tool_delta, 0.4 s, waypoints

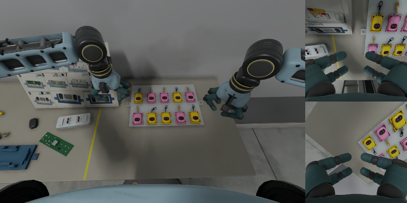R 239 409 237, -1 100 0, -78 -1 62, 17, tips 18 -16 109, 19 17 109, -19 16 109, -19 -17 109. L -147 408 292, 1 100 1, 100 -1 2, 35, tips 18 25 110, 19 -26 110, -19 -25 110, -19 25 110. Base. Head 0 56. Camera 1320, 0 83 56, 100 0 0

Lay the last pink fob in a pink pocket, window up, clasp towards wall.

R500500500501500500499t500499501i500500500m500500500r500500500 L448408498501498500501t500500500i500500500m500500500r500500500 E500500
